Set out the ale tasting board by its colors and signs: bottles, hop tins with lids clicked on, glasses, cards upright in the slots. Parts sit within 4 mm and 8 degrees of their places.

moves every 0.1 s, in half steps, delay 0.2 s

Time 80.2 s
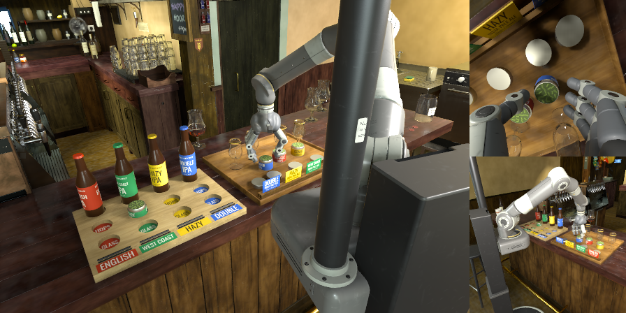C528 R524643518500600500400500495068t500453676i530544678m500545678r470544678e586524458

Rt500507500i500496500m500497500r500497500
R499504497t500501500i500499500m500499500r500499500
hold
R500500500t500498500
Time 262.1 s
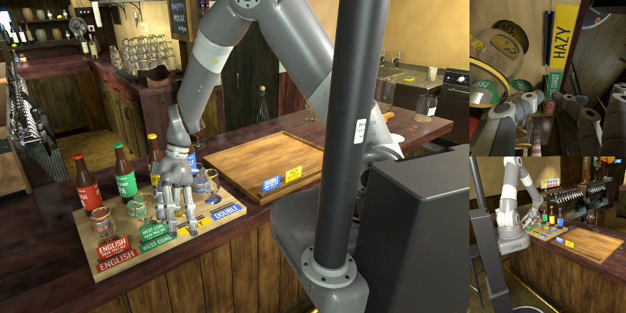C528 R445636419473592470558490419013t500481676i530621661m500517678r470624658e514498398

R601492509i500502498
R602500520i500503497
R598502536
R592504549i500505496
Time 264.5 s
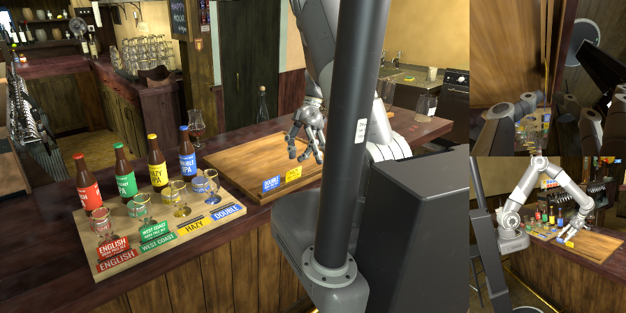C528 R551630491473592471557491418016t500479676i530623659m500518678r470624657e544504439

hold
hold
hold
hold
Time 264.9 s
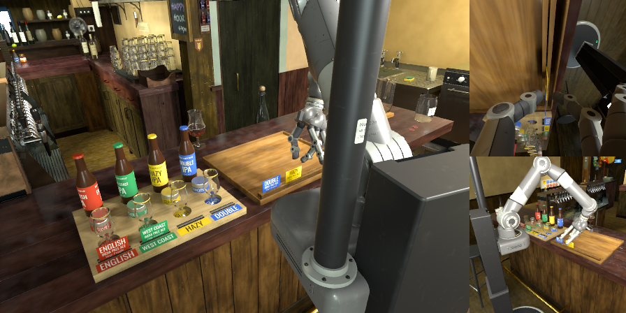C528 R553632493473592471557491418016t500479676i530623659m500518678r470624657e544506442

hold
R503512499
R504524497
R504538497
R503544499
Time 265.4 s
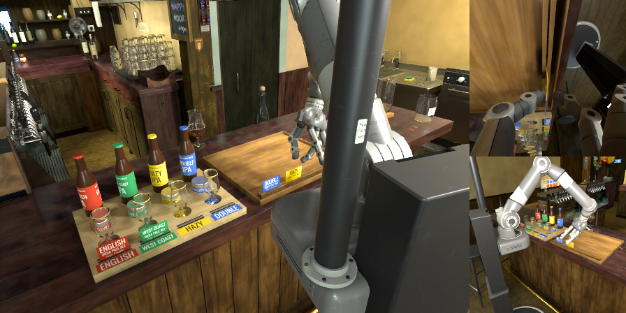C528 R554633493473592471557491418016t500479676i530623659m500518678r470624657e544507442

R501536498
R501526498
R501514498
hold
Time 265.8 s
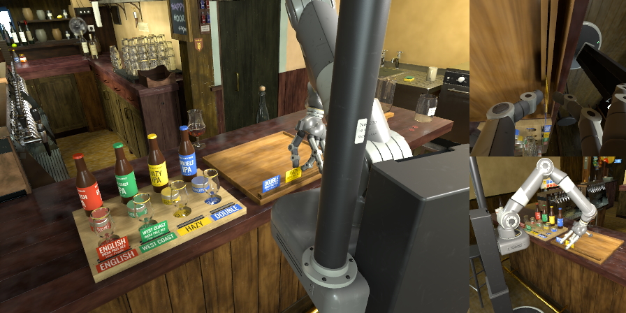C528 R554642493473592471557491418016t500479676i530623659m500518678r470624657e543511447

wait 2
Rt500505500m500495500
hold
Rt500505500m500495500
Rt500505500m500495500
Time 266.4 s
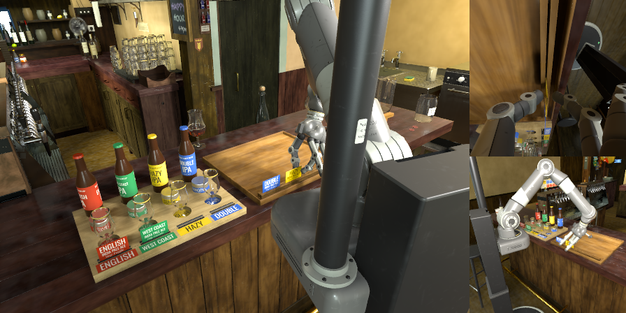C528 R554643493473592471557491418015t500480676i530623659m500518678r470624657e543512447

Rt500505500m500495500
Rt500505500m500495500
Rt500505500m500495500
Rt500502499m500496498
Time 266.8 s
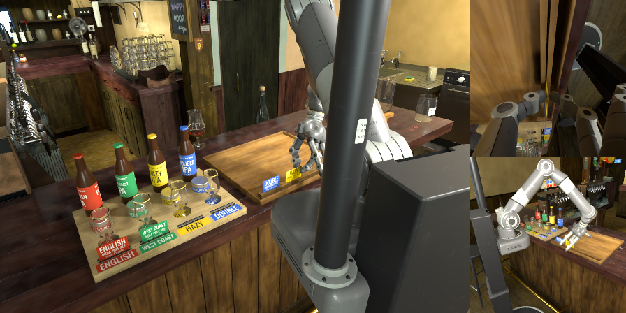C528 R554643493473592471557491418002t500486676i530623659m500512678r470624657e543512447

Rt500505497i500499501m500490495r500495504
Rt500509495i500495504m500484491r500493506
Rt500510495i500491507m500483492r500492506
Rt500511495i500491507r500492506
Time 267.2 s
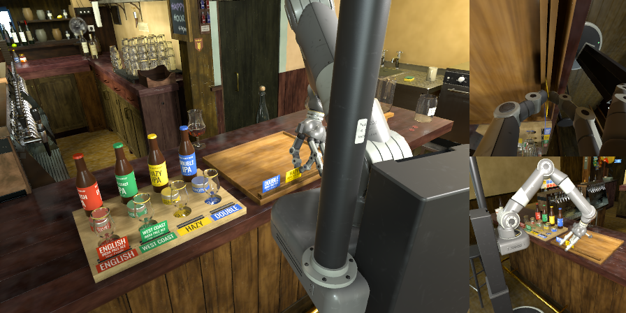C528 R554643493473592471557491418000t500488676i530623659m500509678r470624658e543512447

Rt500510496i500492506r500492506
Ri500492505r500492505
Ri500492505r500492505
R500488500i500492505r500492505
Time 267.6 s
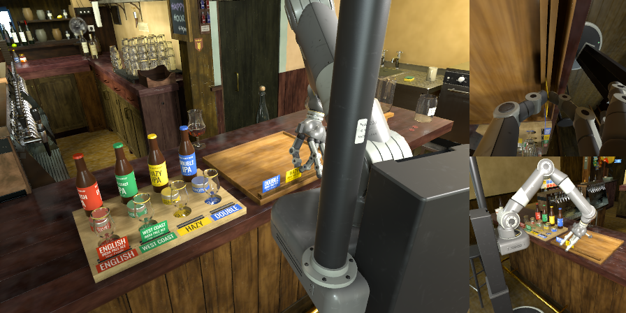C528 R554643493473592471557491418000t500489675i530613666m500508677r470614665e543512447

R500468500i500492505r500492505
R495444497i500493504r500492505
R485422490i500496502r500492504
R463424475499500502500
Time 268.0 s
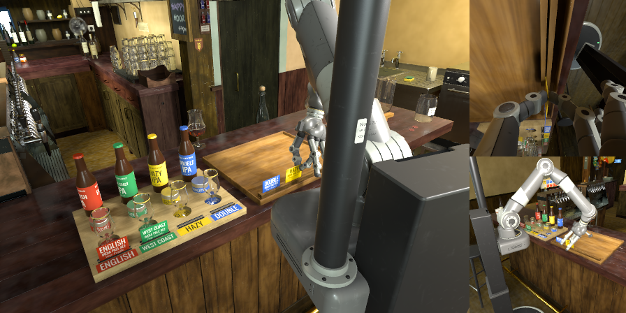C528 R554640493473592471557491418000t500489675i530604672m500508677r470604671e544510446

R437448457i500498501r500496502
R418472445497500501500
R409488441
R409496441496500503500
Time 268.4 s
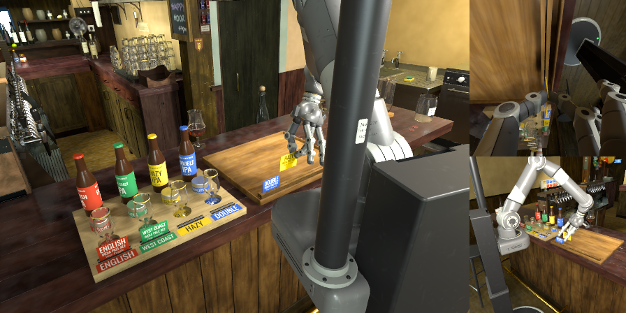C528 R546625487472592472557492418000t500489675i530600675m500508677r470597675e543500433

R412496440
R412496440
R410496439499500502500
R410496439498498504500
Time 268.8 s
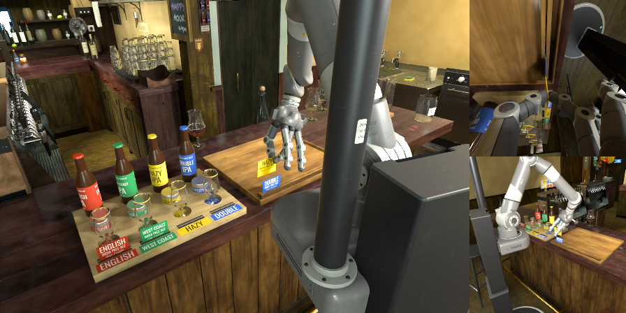C528 R526623474472591470557491418000t500489675i530598675m500508677r470596676e539494421

R411496441
R411496441
R412496440499500502500
R412496440498502504500
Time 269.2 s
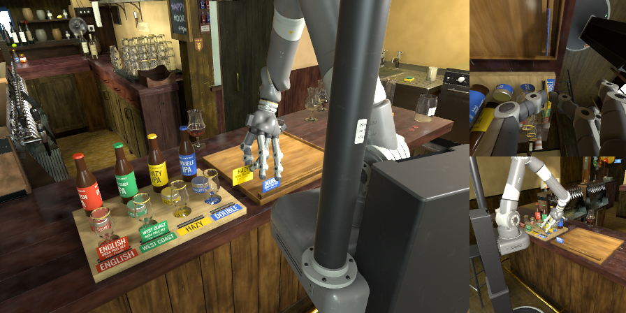C528 R506623460471591470557491418000t500489675i530598675m500508677r470596676e537491411

R411496441
R411498441
R412506440498500504500
R425526449
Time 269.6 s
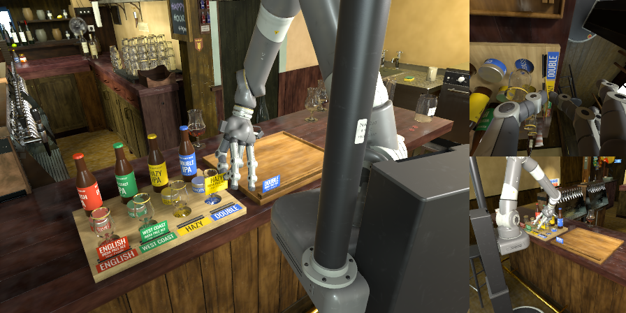C528 R486622447469590469557491418000t500489675i530598675m500508677r470596676e535490404

R449554468
R472566484
R489556495
R500536500
